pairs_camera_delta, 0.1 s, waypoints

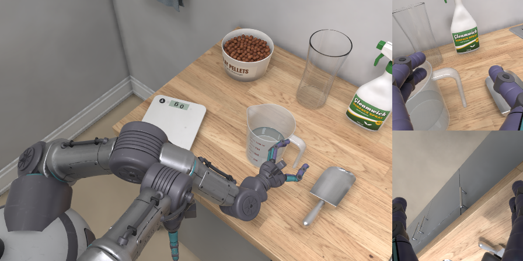R -40 187 662, 2 59 81, -7 -80 59, 83, tips 0 -50 96, 8 49 97, -8 49 97. L 210 54 756, 74 -50 45, 62 76 -19, 52, tips 0 32 96, 8 -31 97, -8 -31 97. Camera 838, -2 -59 -81

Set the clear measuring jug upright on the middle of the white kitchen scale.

R: position x=+1 y=+18 z=+24 | L: position x=+0 y=+18 z=+24 thumb thumb_x=+0 thumb_y=+0 thumb_z=+0 index index_x=+0 index_y=-1 index_z=+0 middle middle_x=+0 middle_y=-1 middle_z=+0
